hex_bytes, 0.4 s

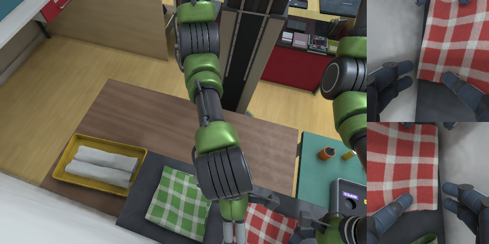R 108 553 8, 15 76 -63, -27 -59 -77, 38, tips 0 -28 146, 12 27 147, -12 27 147. L 210 551 -39, -53 75 -39, 27 58 77, 37, tips 0 28 146, 12 -27 147, -12 -27 147. Base. Camera 902, -2 88 48, 100 2 0

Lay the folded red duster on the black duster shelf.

87A86A6BF6D67FE789B5F80080E8018007F080080080080087E79F6C293E80C875B5080080080080080080080080F801800800800
